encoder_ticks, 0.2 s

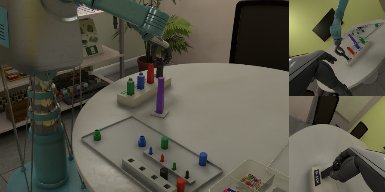R joints 63 52 -87 113 27 -87 107, 466 -286 125, 0 1 -100, 77 -63 -1, 20, tips 14 29 124, 22 64 125, 4 64 125. L joints 62 25 -60 88 90 -60 -41, 479 -11 234, 1 -26 -97, -4 97 -26, 96, tips 15 12 123, 21 -106 124, 4 -106 125. Torso joints 352. Base. Camera -721 -1360 747, 64 63 -45, 71 -70 2
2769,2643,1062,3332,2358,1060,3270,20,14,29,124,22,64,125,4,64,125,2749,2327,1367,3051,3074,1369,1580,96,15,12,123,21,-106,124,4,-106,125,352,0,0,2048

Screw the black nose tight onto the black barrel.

2760,2578,1093,3280,2395,932,3398,5,17,43,121,21,55,122,4,60,123,2748,2327,1367,3051,3074,1370,1579,96,15,12,123,21,-106,124,4,-106,125,352,0,0,2048
